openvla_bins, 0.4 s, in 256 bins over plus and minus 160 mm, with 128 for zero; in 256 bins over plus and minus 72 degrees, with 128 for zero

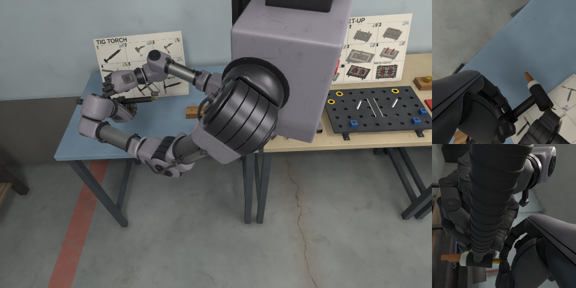R -425 -193 1076, -87 23 43, -34 33 -88, 0, tips 15 37 108, 21 52 110, 5 45 63, -12 43 56, -28 40 51. L -355 -161 1084, 11 -64 76, -10 -77 -63, 14, tips 16 -31 124, 22 -61 126, 5 -60 125, -12 -60 122, -30 -55 109. Base. Camera 1803, -7 -63 -78

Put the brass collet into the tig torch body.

128 131 130 128 128 128 1 128 128 128 128 128 128 128 127 129 128 128 129 128 128 128 128 128 128 128 128 128 0 128 128 128 128 128 128 128 128 128 128 128 128 128 128 128 128 128 128
